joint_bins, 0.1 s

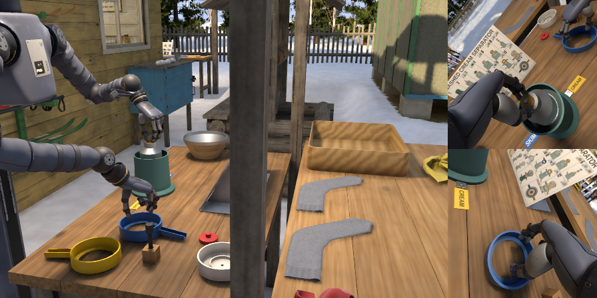R joints 20 51 -58 104 32 -37 20, 442 -192 72, 0 1 -100, 82 57 1, 53, tips 15 12 125, 24 81 125, 7 81 125, -10 40 66, -21 39 60. L joints 17 43 -35 125 38 -70 14, 436 147 215, 0 0 -100, -80 60 0, 23, tips 18 -28 124, 23 -68 125, 6 -64 124, -9 -40 60, -20 -39 54. Torso joints 810. Base. Camera 669 -1315 614, 3 96 -29, 100 -3 -1

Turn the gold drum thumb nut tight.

128 128 128 128 128 128 128 142 128 128 128 128 128 128 128 128 128 128 128 128 128 128 128 132 131 126 125 141 132 113 20 127 127 127 128 128 128 128 129 128 127 127 127 128 128 128 128 128 128 128
